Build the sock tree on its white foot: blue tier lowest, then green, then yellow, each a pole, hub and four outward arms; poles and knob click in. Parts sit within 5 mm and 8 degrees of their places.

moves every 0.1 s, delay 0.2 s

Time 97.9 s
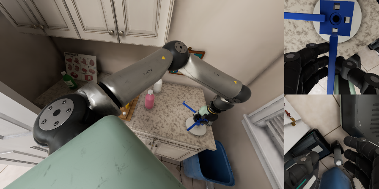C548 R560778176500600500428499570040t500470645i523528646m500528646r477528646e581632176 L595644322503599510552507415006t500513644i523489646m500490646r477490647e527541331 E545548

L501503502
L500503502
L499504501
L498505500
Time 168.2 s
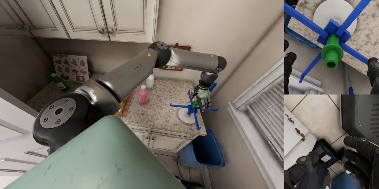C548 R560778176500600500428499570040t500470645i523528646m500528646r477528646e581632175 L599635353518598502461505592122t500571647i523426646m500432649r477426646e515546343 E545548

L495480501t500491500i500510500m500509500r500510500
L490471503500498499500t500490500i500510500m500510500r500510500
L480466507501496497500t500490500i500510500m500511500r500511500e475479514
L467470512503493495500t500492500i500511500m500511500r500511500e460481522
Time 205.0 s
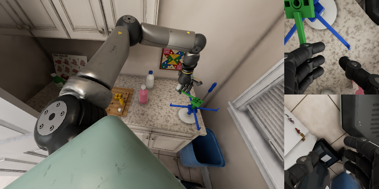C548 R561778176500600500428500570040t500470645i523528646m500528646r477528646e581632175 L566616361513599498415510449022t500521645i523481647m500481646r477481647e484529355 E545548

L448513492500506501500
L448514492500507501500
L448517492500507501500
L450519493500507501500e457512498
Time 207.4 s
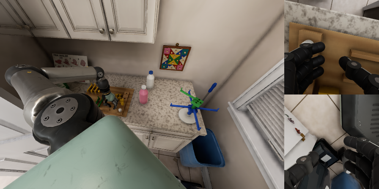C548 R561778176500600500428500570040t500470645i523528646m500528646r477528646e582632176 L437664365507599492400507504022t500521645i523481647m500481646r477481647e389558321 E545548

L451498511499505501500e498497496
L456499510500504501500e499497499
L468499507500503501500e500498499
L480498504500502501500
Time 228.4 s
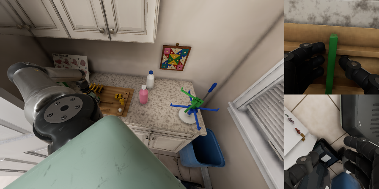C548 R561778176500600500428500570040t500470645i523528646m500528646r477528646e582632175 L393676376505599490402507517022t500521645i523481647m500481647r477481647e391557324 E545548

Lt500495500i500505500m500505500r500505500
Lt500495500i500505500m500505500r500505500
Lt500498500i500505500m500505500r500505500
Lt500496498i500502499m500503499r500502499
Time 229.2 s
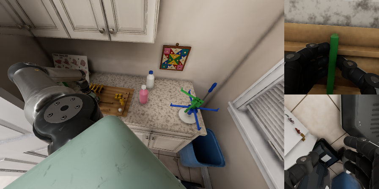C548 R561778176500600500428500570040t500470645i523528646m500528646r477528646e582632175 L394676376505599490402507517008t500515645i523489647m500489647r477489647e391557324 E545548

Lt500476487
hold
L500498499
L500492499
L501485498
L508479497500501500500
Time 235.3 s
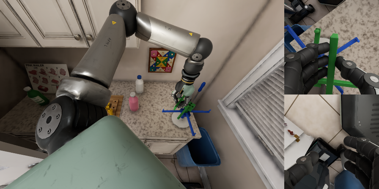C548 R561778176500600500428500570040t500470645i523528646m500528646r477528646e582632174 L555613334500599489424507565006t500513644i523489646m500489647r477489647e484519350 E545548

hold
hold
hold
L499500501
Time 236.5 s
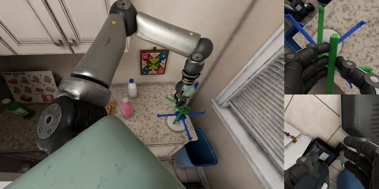C548 R561778176500600500428499570040t500470645i523528646m500528646r477528646e581632175 L555613333499599489425507565006t500513644i523489646m500489647r477489647e484519351 E545548

L510493507
L517498511
L525506515
R500500500 L531512519
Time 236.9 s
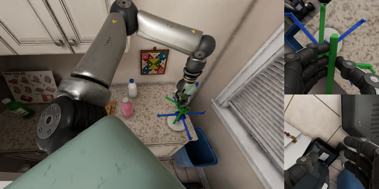C548 R561778176500600500428500570040t500470645i523528646m500528646r477528646e581632175 L557611335500599489425507565006t500513644i523489646m500489647r477489646e486518350 E545548

L535515521
L534516522e538514486
L531515520e536513484
L527513518
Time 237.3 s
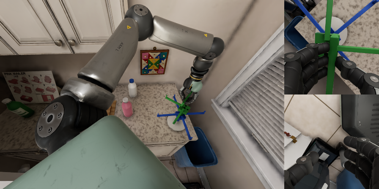C548 R561778176500600500428499570040t500470645i523528646m500528646r477528646e581632175 L570615343499599489425507565006t500513644i523489646m500489647r477489647e498522347 E545548

L519509512
L511506507
L504501504
hold
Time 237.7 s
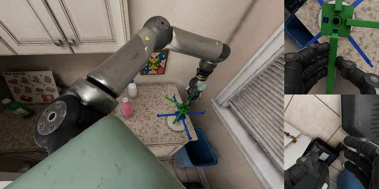C548 R560778176500600500428499570040t500470645i523528646m500528646r477528646e581632175 L581621350499599488425507565006t500513644i523489646m500489647r477489647e512528340 E545548

L498499500
hold
hold
L497501498
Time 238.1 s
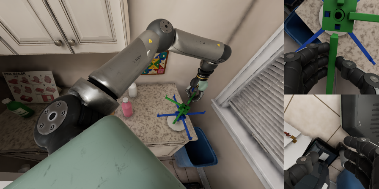C548 R561778176500600500428499570040t500470645i523528646m500528646r477528646e581632175 L584622352500599489425507565006t500513644i523489646m500489647r477489647e514529339 E545548

L496502497500500499500
L495502497
L494501498500500499500
R499499500 L494502497
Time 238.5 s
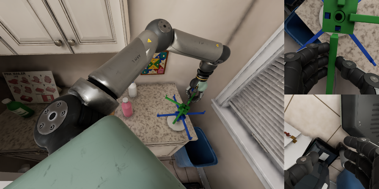C548 R560778176500600500428499570040t500470645i523528646m500528646r477528646e581632175 L583623351500599489425507565006t500513644i523489646m500489647r477489646e512529340 E545548

L495502497499500499500t500478489r500515493
L495503497499501499500
L495503498
L496503498500500499500
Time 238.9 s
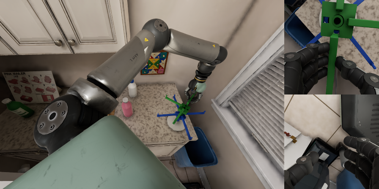C548 R561778176500600500428499570040t500470645i523528646m500528646r477528646e581632175 L582624350501599488425509565006t500513644i523489646m500489647r477490646e510529342 E545548

L497503498
L497504499
L498505499
L499505500
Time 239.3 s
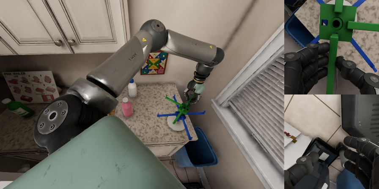C548 R561778176500600500428499570040t500470645i523528646m500528646r477528646e581632175 L581626349502599488425510566006t500513644i523489646m500490647r477490646e508530344 E545548

L499504500
L498504499
L498505499
L498505500
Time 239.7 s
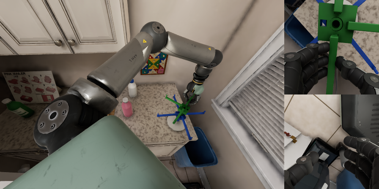C548 R561778176500600500428499570040t500470645i523528646m500528646r477528646e581632175 L581628349502599488425510566006t500513644i523489646m500490647r477490646e508531344 E545548

L498504500500499500500
L499504500
L499504500500498500500
L498504500
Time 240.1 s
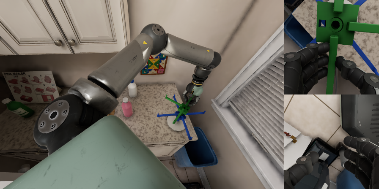C548 R561778176500600500428499570040t500470645i523528646m500528646r477528646e581632175 L581630349502599488425510565006t500513644i523489646m500490647r477490646e509533344 E545548

L498503500
L498499500
hold
hold
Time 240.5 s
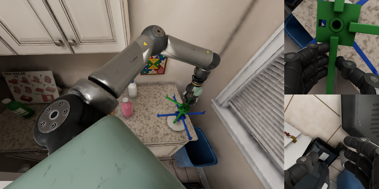C548 R561778176500600500428499570040t500470645i523528646m500528646r477528646e581632175 L581631350502599488424510564006t500513644i523490646m500490646r477490646e509534345 E545548

hold
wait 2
Lt500484493i500510496m500511495r500510496
Lt500495498i500503499m500503499r500503499
Lt500501500i500499500m500499500r500499500
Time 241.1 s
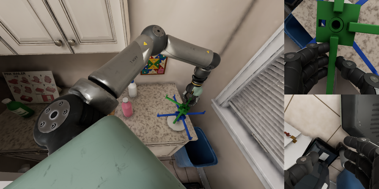C548 R561778176500600500428499570040t500470645i523528646m500528646r477528646e581632175 L581631350502599488424509564006t500513644i523489646m500490646r477490646e509534345 E545548

hold
Li500499500m500499500r500499500
Lt500501500i500499500m500499500
Lt500503500i500497500m500497500r500497500
Lt500506500i500493500m500493500r500493500
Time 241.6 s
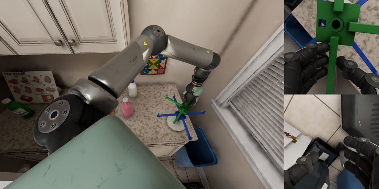C548 R561778176500600500428499570040t500470645i523528646m500528646r477528646e581632175 L581631350502599488424509564010t500515645i523488647m500488647r477488647e509534345 E545548

Lt500506500i500492500m500494500
Lt500503500i500495500r500496500
Li500498500
hold
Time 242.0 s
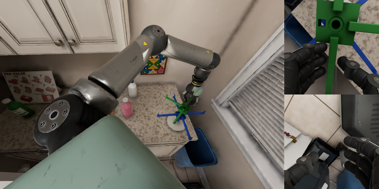C548 R561778176500600500428499570040t500470645i523528646m500528646r477528646e581632175 L581631350502599488424509564019t500520645i523483646m500483647r477483647e509534345 E545548

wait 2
L498494500
L498488499
L496482497
L492478495
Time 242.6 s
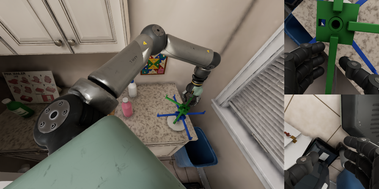C548 R560778176500600500428499570040t500470645i523528646m500528646r477528646e581632175 L581630350502599488424509564022t500521645i523481647m500481647r477481647e509533345 E545548

L485479492
L480482489
L481487489
L486492492
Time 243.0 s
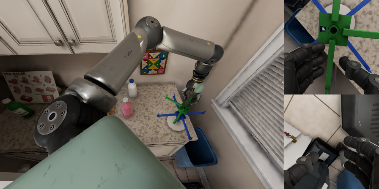C548 R560778176500600500428499570040t500470645i523528646m500528646r477528646e581632175 L577622347502599488424509564022t500521645i523481647m500481647r477481647e504528346 E545548

L493496496
L498499499
hold
hold
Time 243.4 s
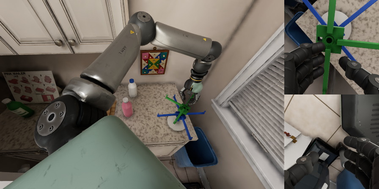C548 R561778176500600500428499570040t500470645i523528646m500528646r477528646e581632175 L573619344502599488424509564022t500521645i523481647m500481647r477481647e499525348 E545548

B499499501
B494496510
B485488526
B474480543
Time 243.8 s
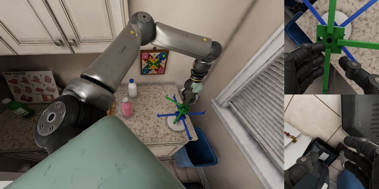C548 R560778176500600500428499570040t500470645i523528646m500528646r477528646e581632175 L572619344502599488424509564022t500521645i523481647m500481647r477481647e499525348 E545548

B466473555
B462469563
B462469563
B466473556
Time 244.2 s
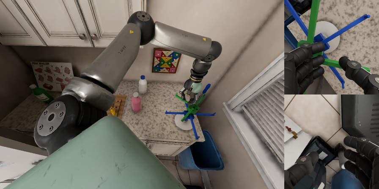C548 R560778175500600500428500570040t500470645i523528646m500528646r477528646e580632174 L572619343502599488424510564022t500521645i523481647m500481647r477481647e501525349 E545548

B473478545
B483486530
hold
hold
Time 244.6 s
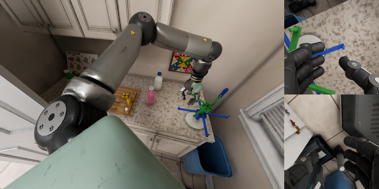C548 R561778178500600501428499570040t500470645i523528646m500528646r477528646e582632178 L573618345502599489424509564022t500521645i523481647m500481647r477481647e502526351 E545548

hold
hold
hold
hold
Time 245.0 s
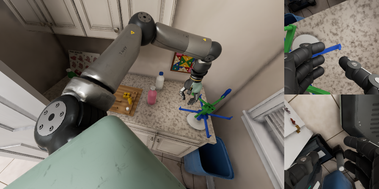C548 R561778176499600500428500570040t500470645i523528646m500528646r477528646e581632174 L572619345502599488424509564022t500521645i523481647m500481647r477481647e498526347 E545548

hold
hold
hold
hold
